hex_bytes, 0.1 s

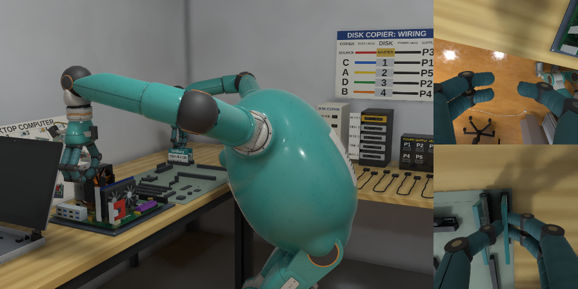R -172 428 2136, 0 100 1, 48 -1 88, 1, tips 0 -10 145, 12 8 146, -12 8 146. L -319 306 1128, 0 100 0, 33 0 95, 27, tips 0 23 129, 12 -21 130, -12 -22 130. Base. Camera 500, 0 19 98, 100 1 0

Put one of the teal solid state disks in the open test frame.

7F780B7B0800800800FFF80080480E800800800800800800800800800800800800C8E800800800800800800800800800800800800
